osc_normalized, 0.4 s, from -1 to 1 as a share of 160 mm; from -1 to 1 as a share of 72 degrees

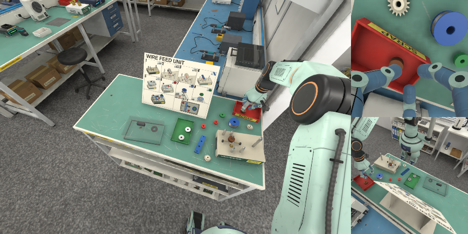R 642 11 911, 9 6 -99, 4 100 6, 25, tips 0 -20 147, 18 10 146, -18 10 147. Base. Camera 41 232 1525, 55 18 -82, 31 -95 0

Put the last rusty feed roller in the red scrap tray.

[-0.551, 0.141, 0.172, -0.019, 0.022, 0.052, 0.67, 0.000, -0.016, 0.010, 0.024, 0.016, 0.013, -0.025, 0.016, 0.013, 0.000, 0.000, 0.000]
